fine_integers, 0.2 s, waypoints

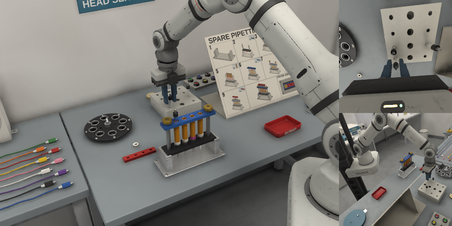R 586 -355 83, 0 0 -100, -72 -69 0, 21. Base. Camera 234 622 665, 29 -80 -52, -95 -31 -6
58572,-35530,8292,-28913,12285,-16,2063,0,0,0

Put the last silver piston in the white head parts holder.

58570,-35525,8309,-28916,12287,-31,2063,1,-1,-5
